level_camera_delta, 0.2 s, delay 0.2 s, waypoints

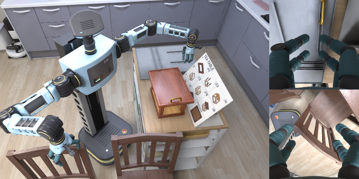R -301 814 343, 0 100 0, -62 0 -78, 79, tips 19 -48 131, 19 48 131, -19 48 131, -19 -48 131. L 396 953 1137, -2 100 -1, 11 -1 -99, 17, tips 18 17 131, 19 -17 131, -19 -17 131, -19 17 131. Base. Camera 1076, 0 75 66, 100 0 0

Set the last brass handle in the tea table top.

R499500500501501499501t500500500i500500500m500500500r500500500 L560540486501501498499t500500500i500500500m500501500r500500500 B500500500
